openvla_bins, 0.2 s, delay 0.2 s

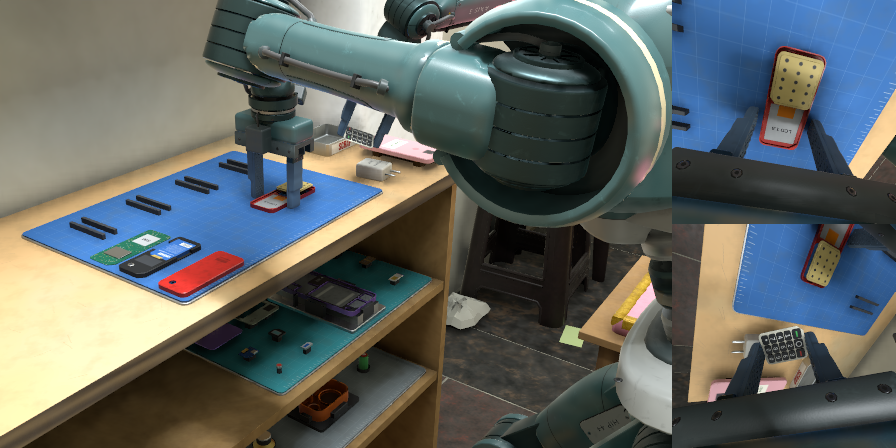R 38 -142 1199, -32 74 59, -94 -31 -13, 47. L -91 -45 1154, -1 91 41, 82 25 -52, 58. Base. Camera 458, 1 -91 -41

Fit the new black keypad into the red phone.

128 128 127 127 128 128 104 128 117 123 138 134 131 137 128 128 128
